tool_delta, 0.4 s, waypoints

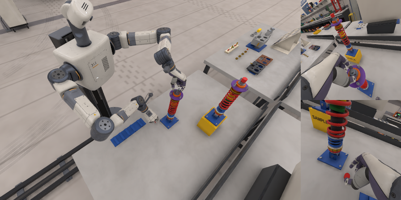R 62 931 526, 26 94 22, 65 0 -76, 21, tips 15 22 124, 15 72 125, 6 43 74, -10 40 66, -21 39 60. L 176 617 541, -1 97 -26, -100 0 5, 10, tips 15 -30 125, 15 -66 126, 6 -43 74, -10 -40 66, -21 -39 60. Base. Camera 987, 2 80 60, 100 -3 0

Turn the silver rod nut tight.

R500500500501501500501t500499500i500500500m500500499r500500500l501500500 L500500501497499511490t501487496i502517495m500500496r500500496l501499496 B500500500
